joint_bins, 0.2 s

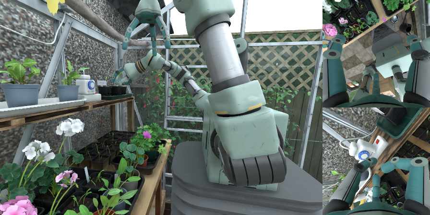R joints 140 45 -104 114 97 -87 -82, 565 -203 1323, 88 0 -47, -47 0 -88, 15, tips 0 -6 149, 17 10 114, -18 10 114. L joints 163 -1 -120 51 -90 164 -113, 312 19 1438, 0 -1 -100, 0 -100 1, 142, tips 0 82 147, 71 -41 147, -71 -41 147. Torso joints 348. Camera 164 538 1315, 19 -97 -16, -98 -19 2

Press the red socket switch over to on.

128 128 128 128 128 128 128 195 128 88 124 157 144 143 99 144 143 128 128 128 128 128 128 128 255 128 128 128 128 128 128 128 128 128 128
